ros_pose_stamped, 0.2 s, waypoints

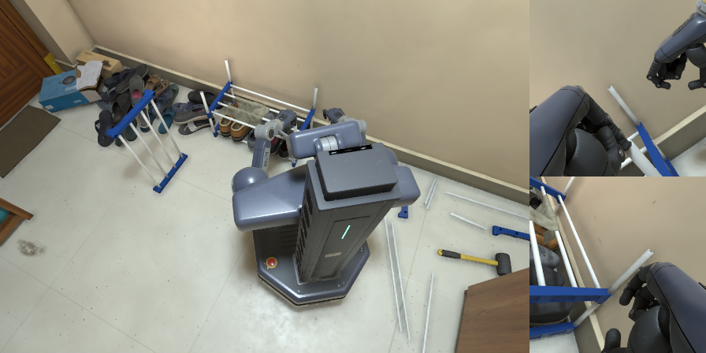R 540 -200 348, 32 10 -94, 90 27 34, 18, tips 17 24 107, 17 70 108, 6 44 74, -10 40 66, -21 39 60. L 519 -28 408, 28 -38 -88, -66 59 -46, 0, tips 21 -44 81, 18 -43 123, 7 -43 74, -10 -40 66, -23 -39 60. Base. Camera -383 186 1586, 48 -2 -88, -15 -99 -5
right_pose: {position: {x: 0.5398, y: -0.1996, z: 0.3484}, orientation: {x: 0.589, y: 0.790, z: 0.138, w: 0.102}}
right_gripper: {position: 0.0177}
right_thumb: {thumb_x: 0.0170, thumb_y: 0.0242, thumb_z: 0.1068}
right_index: {index_x: 0.0169, index_y: 0.0700, index_z: 0.1076}
right_middle: {middle_x: 0.0062, middle_y: 0.0439, middle_z: 0.0739}
right_ring: {ring_x: -0.0097, ring_y: 0.0402, ring_z: 0.0658}
right_little: {little_x: -0.0214, little_y: 0.0387, little_z: 0.0599}
left_pose: {position: {x: 0.5190, y: -0.0282, z: 0.4079}, orientation: {x: -0.384, y: 0.891, z: -0.236, w: 0.057}}
left_gripper: {position: 0.0000}
left_thumb: {thumb_x: 0.0209, thumb_y: -0.0441, thumb_z: 0.0805}
left_index: {index_x: 0.0179, index_y: -0.0434, index_z: 0.1228}
left_middle: {middle_x: 0.0066, middle_y: -0.0434, middle_z: 0.0745}
left_ring: {ring_x: -0.0098, ring_y: -0.0399, ring_z: 0.0659}
left_little: {little_x: -0.0225, little_y: -0.0386, little_z: 0.0597}
base: {forward: 0.0000, left: 0.0000, turn_left: 0.000}

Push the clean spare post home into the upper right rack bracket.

right_pose: {position: {x: 0.5401, y: -0.1996, z: 0.3468}, orientation: {x: 0.589, y: 0.790, z: 0.137, w: 0.101}}
right_gripper: {position: 0.0178}
right_thumb: {thumb_x: 0.0170, thumb_y: 0.0241, thumb_z: 0.1068}
right_index: {index_x: 0.0169, index_y: 0.0698, index_z: 0.1076}
right_middle: {middle_x: 0.0062, middle_y: 0.0439, middle_z: 0.0731}
right_little: {little_x: -0.0212, little_y: 0.0386, little_z: 0.0600}
left_pose: {position: {x: 0.5175, y: -0.0285, z: 0.3922}, orientation: {x: -0.386, y: 0.894, z: -0.224, w: 0.050}}
left_thumb: {thumb_x: 0.0213, thumb_y: -0.0442, thumb_z: 0.0813}
left_index: {index_x: 0.0192, index_y: -0.0358, index_z: 0.1196}
left_middle: {middle_x: 0.0066, middle_y: -0.0434, middle_z: 0.0744}
left_ring: {ring_x: -0.0098, ring_y: -0.0399, ring_z: 0.0666}
left_little: {little_x: -0.0222, little_y: -0.0386, little_z: 0.0599}
base: {forward: 0.0001, left: 0.0001, turn_left: 0.000}
